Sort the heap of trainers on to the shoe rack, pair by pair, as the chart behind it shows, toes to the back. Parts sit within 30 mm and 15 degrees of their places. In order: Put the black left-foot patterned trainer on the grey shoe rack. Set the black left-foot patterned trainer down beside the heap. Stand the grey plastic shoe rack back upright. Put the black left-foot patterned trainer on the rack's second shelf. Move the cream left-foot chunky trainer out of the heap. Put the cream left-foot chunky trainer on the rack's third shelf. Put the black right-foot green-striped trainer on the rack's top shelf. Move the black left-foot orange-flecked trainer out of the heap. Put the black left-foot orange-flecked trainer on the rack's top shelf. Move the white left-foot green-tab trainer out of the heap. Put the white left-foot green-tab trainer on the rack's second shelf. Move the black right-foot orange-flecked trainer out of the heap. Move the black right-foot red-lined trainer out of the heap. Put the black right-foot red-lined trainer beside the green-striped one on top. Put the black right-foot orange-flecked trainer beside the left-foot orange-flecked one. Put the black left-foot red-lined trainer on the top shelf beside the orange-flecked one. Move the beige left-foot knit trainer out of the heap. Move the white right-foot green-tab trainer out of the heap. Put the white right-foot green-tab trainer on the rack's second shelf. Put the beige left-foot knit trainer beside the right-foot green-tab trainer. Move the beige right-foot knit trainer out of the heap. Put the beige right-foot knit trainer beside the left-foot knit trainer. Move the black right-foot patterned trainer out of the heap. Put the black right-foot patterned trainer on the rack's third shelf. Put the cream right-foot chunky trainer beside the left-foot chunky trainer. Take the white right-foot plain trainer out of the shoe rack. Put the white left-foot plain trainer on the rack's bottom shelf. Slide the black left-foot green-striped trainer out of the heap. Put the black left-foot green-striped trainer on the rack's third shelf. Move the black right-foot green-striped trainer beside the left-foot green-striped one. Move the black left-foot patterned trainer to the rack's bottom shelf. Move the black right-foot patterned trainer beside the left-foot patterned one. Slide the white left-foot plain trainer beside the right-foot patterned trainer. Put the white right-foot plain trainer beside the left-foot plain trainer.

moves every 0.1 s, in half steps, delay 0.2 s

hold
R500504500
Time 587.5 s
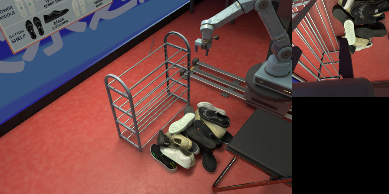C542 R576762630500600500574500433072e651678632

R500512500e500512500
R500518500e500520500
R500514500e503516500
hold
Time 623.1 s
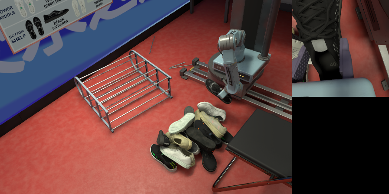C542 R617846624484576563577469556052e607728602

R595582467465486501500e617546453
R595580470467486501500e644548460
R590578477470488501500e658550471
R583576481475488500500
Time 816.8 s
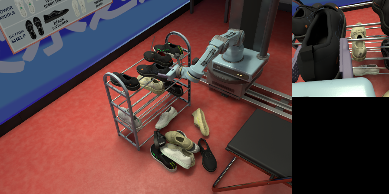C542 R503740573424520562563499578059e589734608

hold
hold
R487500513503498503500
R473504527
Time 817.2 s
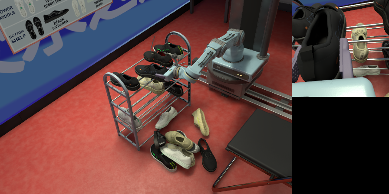C542 R502741574424520562563499578059e588735608

R456512538
R446520543
R441522548
R441520548
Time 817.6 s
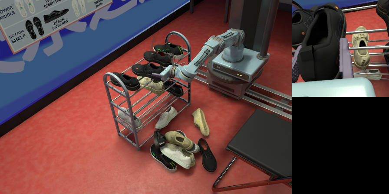C542 R495743580423519561562498578059e587732611

R442522547e460504528
R445522544
R456520535
R470520524
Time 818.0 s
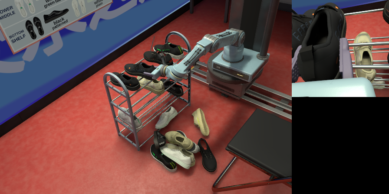C542 R481748591424519562562499578059e577732618

R484522513499500499500
R494526503497500497513
R500516500
R500506500500500500500
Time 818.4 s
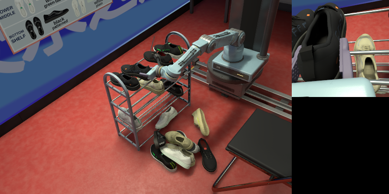C542 R477753594424521561562499578062e574734620

hold
R500500500
R503500503
R504500507
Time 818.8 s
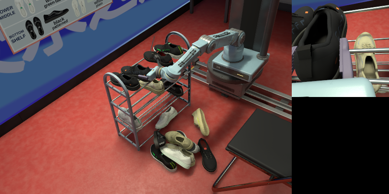C542 R477754595424521561562499578072e574734620

hold
hold
hold
R518494484
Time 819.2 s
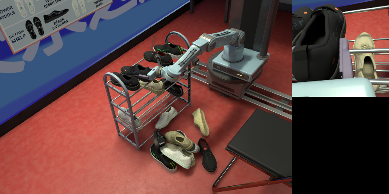C542 R478754595424521561562499578072e575732620

R540488469
R556484455
R556486457499500499485
R544492467
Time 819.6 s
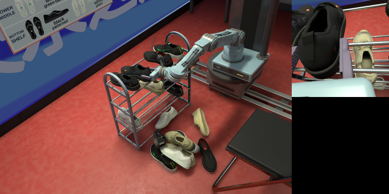C542 R485752590424521561562499578072e579730617

R524498482499500499461
R510504493
R508504494500500497473
R516510493497500494500
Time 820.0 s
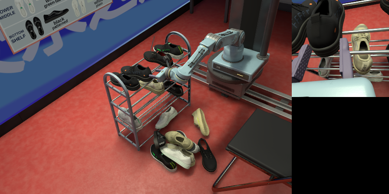C542 R491751585424522561562499578038e583729615

R527520487494498492500
R547544479489498483500
R566568470484498473500e514476506
R582582466480498469500e511476506
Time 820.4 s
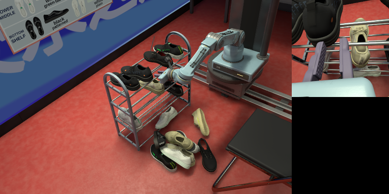C542 R497756582425531559561498579025e586726615

R589588464477500466500e510482504
R595592462477504466500e507494499
R593590463476508468500
R593592463476510470500
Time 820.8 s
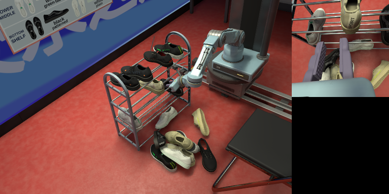C542 R516775574435556552560496580025e588723615

R593592463474512472500
R592590462474514472500
R592588464476518473500
R593590463476522476500
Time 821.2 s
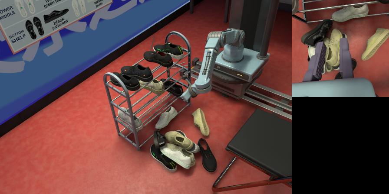C542 R536794566454577544566497575025e588725614

R595588462475524477500e486534492
R593588460475526480500
R592586462473526482500
R593586460475528483500
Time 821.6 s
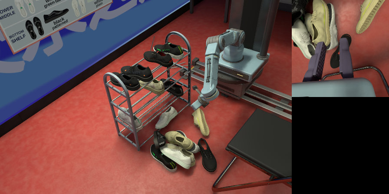C542 R556813557474590535578498563025e586732611

R592586462475532486500
R592586462473534487500
R590584460472534489500e494544489
R589584459473536490500e500548486
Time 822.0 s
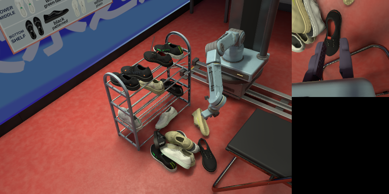C542 R576832549491598520590499544025e585741608

R582578463476534493500e508544483
R568564469480528494500
R548546477484522496500
R525524489490512499500
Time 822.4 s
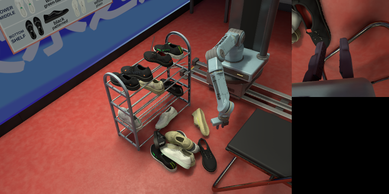C542 R594848541499600504598500522025e587750604

hold
hold
hold
R482510501496500499500
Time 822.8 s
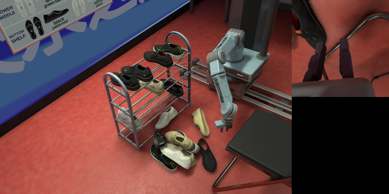C542 R597852539500600500599500516025e588752604

R462524504492500497500
R441540509486500497500
R428550510479500496500
R417554510476500496500
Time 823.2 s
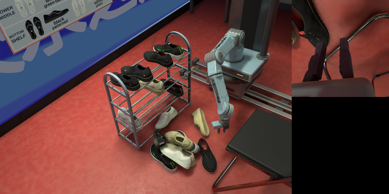C542 R590856540502600494599499516025e582755607

R419552510477500497500
R434542507480502497500
R455530506486502497500
R477514503
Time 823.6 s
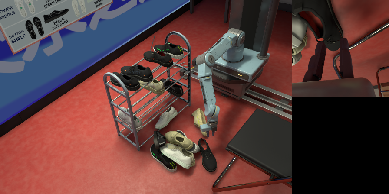C542 R573867542504597478599500516025e571764615

hold
R500500500499500501500
hold
hold
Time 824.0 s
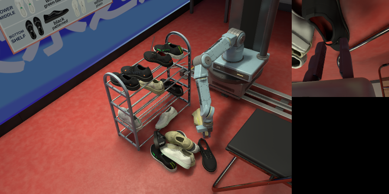C542 R570869542504597474599500516025e569766616

R497520494
R494542492e501550499
R497554494e503560497
R497550497e507550496
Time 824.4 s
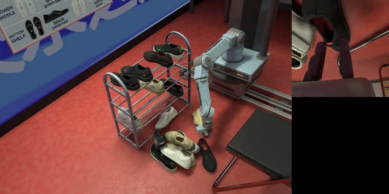C542 R570873542504597474599500516025e569771616

R501546499
R501538499
R500534500
R497530500500500500489
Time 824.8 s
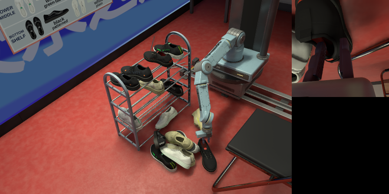C542 R570882541504597474599500516025e570778615

R493518499
R489506497500500500475
R489506497
R490506499
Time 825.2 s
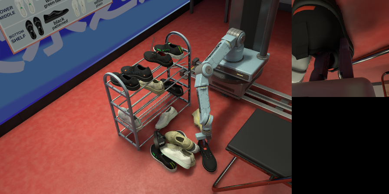C542 R569887541505597475599499516017e572785615

hold
R494502500
R496484501500500500500
R494462500501500493500
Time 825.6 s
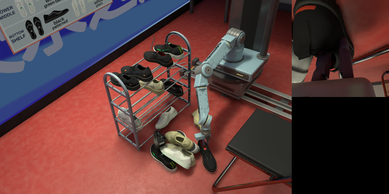C542 R568887541506597475599498516015e571785616

R494440497501502484500
R500426497503502477500
R500418497503502475500
R499418496504500473500
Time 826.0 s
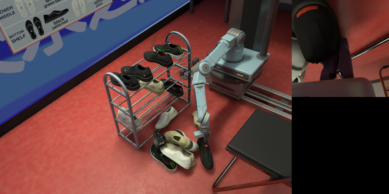C542 R568878541515596477598488516006e568782618

R500428497503500475500
R501438499501500479500
R500464500501500487500
R501486499500500494500
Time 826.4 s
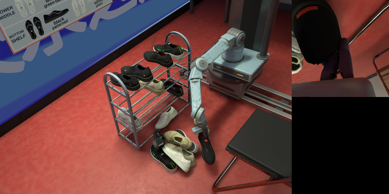C542 R568863541533592480594469515005e564777621

hold
hold
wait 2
R507476501503506503500
R513448501510514504500e496448501
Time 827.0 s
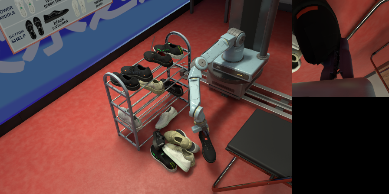C542 R568860541537591480593465515005e564776622

R513412504516524507500e499416499
R513392510523532508500
R506374514525540511500
R500372517525546514500
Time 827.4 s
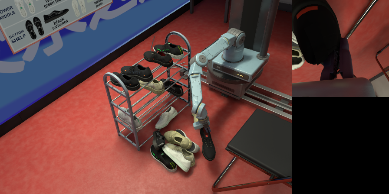C542 R571846542531594484595468499005e564759622

R492372520523550517500
R487372521520552517500e535390513
R482372524517552517500e537400517
R477372525516554518500e542404520
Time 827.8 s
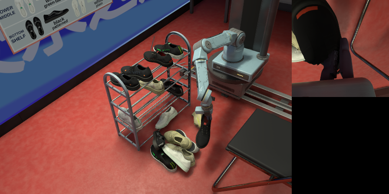C542 R571819546517598494590482461005e572733623

R473372527511556520500e545408523
R469374528507558521500e544416527
R463376531501558521500
R459378533499558521500
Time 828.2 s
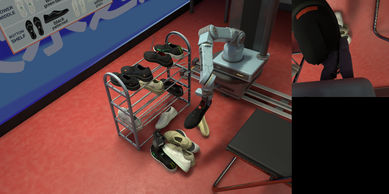C542 R567796551505600499572496430005e578718626

R452382534497558520500
R448384535494558520500
R439388538490558521500
R435392540487556521500
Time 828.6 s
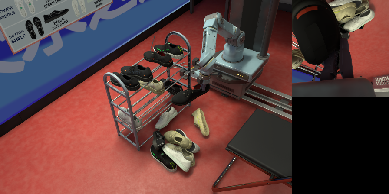C542 R557767559488599501530504405005e589700635

R428398541484554518500e509470531
R421404543482552518500
R410414545479552518500
R405424547477550517500
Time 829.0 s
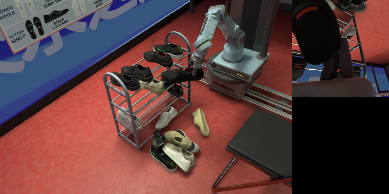C542 R545747566476597499493497400005e592694640

R395438548479546516500
R390452548479542516500
R386476547479536513500
R391494544482530510500
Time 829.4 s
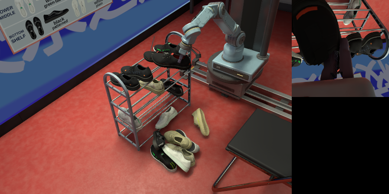C542 R521729578462592495455476414005e588693646

R411514533487520507500
R441520520494512506500
R470514510497504503500e479514504
Re490506504
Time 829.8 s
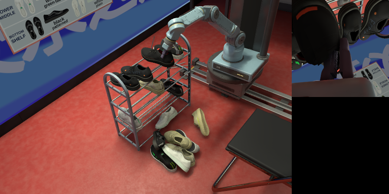C542 R500729586455589491441463428005e579699647

hold
R501498499501500501500
R499500501
R493508504499500499500
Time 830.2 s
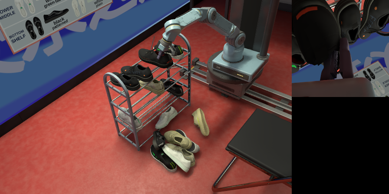C542 R498730587455589491441462429005e578700648

R483518511496498496500
R470536524
R465550535
R460556540
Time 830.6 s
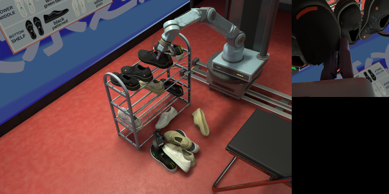C542 R495733589456589488440462430005e576700650

R462552538
R470544530
R482534521500500500500
R493528510499500499500
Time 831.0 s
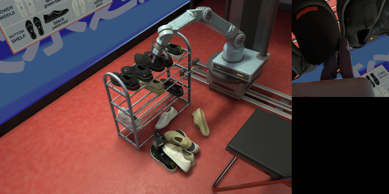C542 R487744596456589488441462429005e572702654

R496528504499500496520
R500516500499500496500
hold
hold
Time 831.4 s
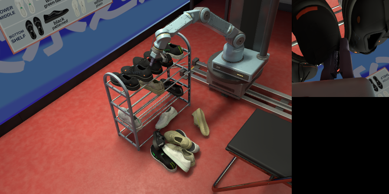C542 R485751599458590487440462430006e570703657

hold
R497498494
R493496490
R494496492
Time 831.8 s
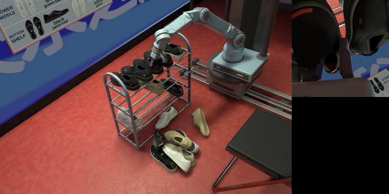C542 R485751599459590487440462430026e569704656

hold
R499500499
hold
R500496500
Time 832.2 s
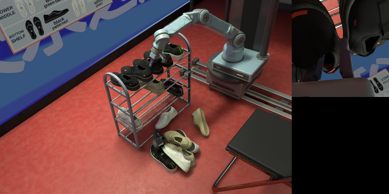C542 R484751597459590487440462430026e568705655

R499476501
R497454503
R496440504
R494436506500500500513
R497450503
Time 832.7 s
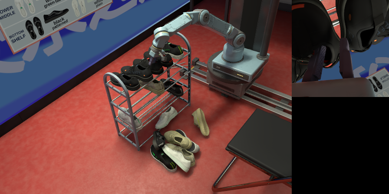C542 R483746598459590487440462430026e569705654

R500470497501500501536
R501484496
R503490497500500503526
R508490494501500504500
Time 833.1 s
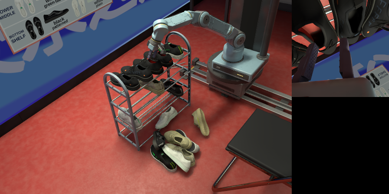C542 R483735598458590487440462430053e569707651

R517484486504498507500
R538482473513492516500e535462501
R556488463518488524500
R565502463520484528500
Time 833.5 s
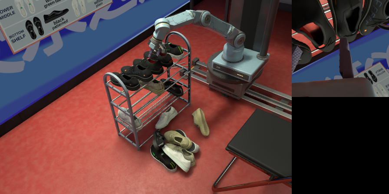C542 R486732596454588489442461428072e573703651

R562526469520480528500
R559540472521476530500
R561554473521472530500
R564570473521466530500
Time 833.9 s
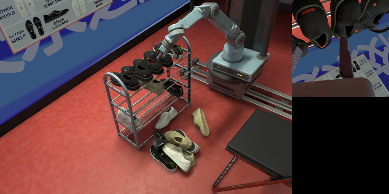C542 R499735588438578494461463416072e587691651

R564582476523462528500
R562592477520458525500
R558592482518456521500
R547582487516460516500
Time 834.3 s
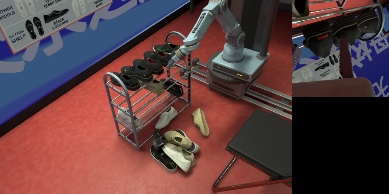C542 R512750582424564488492473404072e597686648

R542574489513464510500
R541574490513464507500
R540576491513462504500e473514499
R540582491513460504500e446522511
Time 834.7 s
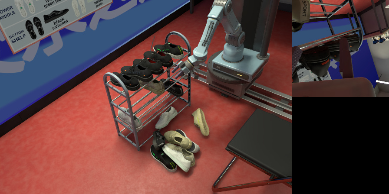C542 R523768579424558472524484404072e599687644

R541590493514456503500e432530517
R548602491518448499500e425542513
R554612494520444494500e411554521
R557618497520442489500e394570533
